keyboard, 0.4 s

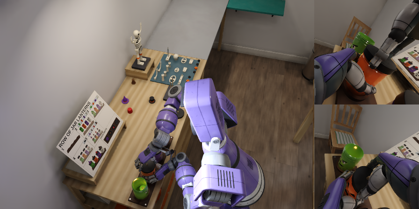R -134 1415 725, -1 100 -2, -91 -2 -41, 82, tips 15 -1 125, 20 97 127, 4 96 125, -13 94 121. L -143 1490 731, -87 38 32, 35 0 94, 72, tips 15 -3 124, 20 -90 125, 4 -92 125, -12 -92 121. Base. Camera 1552, -4 77 64, 100 6 0

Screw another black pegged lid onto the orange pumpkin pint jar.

R> a1 s1 e28 x15 L> x15
